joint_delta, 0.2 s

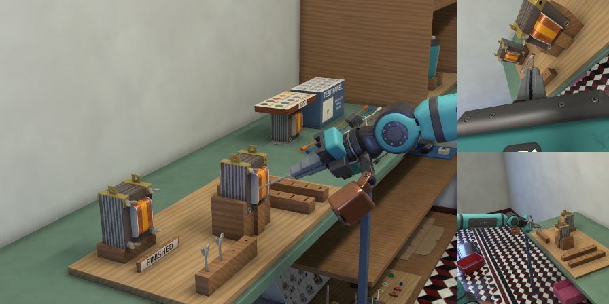R joints -18 -18 124 0 13 -129, 624 181 202, 83 27 -49, -17 -71 -68, 2. Base. Camera -61 1214 653, 61 -73 -31, -77 -64 -3

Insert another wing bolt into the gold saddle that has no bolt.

R533480592511272302498 B500500500
